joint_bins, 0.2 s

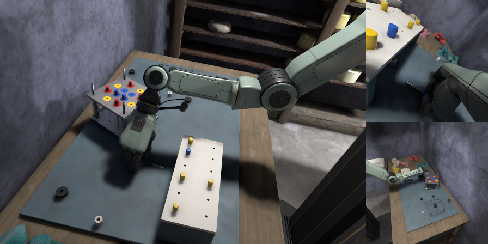R joints -7 35 59 35 -82 -72, 687 200 892, -1 0 -100, 21 98 0, 0, tips 22 40 128, 25 66 130, 8 53 85, -14 48 76. Torso joints 732. Base. Camera 547 664 1493, 5 -75 -66, -98 -17 12

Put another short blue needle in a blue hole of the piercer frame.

128 128 134 128 123 131 0 128 128 128 128 128 128 128 128 126 128 128 127 128 128 128 128
